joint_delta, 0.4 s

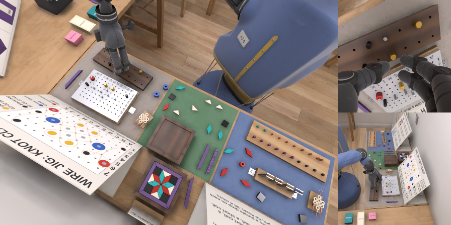R joints 134 43 -114 115 -68 27 73, 704 -165 65, 15 21 -97, -5 98 20, 15, tips 0 -20 177, 15 18 178, -15 18 178. Torso joints 324. Base. Camera 757 255 634, -22 -26 -94, -86 50 6

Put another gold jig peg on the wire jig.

R496501499501503500501499t500500500i500500500m500500500 B500500500
